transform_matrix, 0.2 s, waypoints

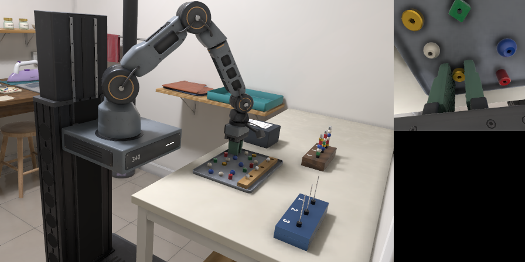R 341 320 19, 0 0 -100, -1 -100 0, 16. Base. Camera 829 -760 477, -50 81 -32, 84 54 8
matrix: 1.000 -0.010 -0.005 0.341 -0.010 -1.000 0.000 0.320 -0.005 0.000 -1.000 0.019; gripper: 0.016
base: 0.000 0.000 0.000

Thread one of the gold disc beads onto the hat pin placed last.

matrix: 1.000 -0.010 -0.005 0.343 -0.010 -1.000 0.000 0.319 -0.005 0.000 -1.000 0.037; gripper: 0.010
